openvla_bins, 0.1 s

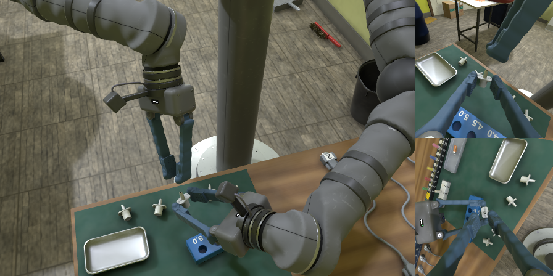R -56 63 669, 10 93 35, -73 -17 67, 16. L -36 123 694, -70 -10 71, 61 -61 50, 27. Camera 694, -1 -63 -78

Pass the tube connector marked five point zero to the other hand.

128 128 128 128 128 128 33 128 128 128 128 128 128 50
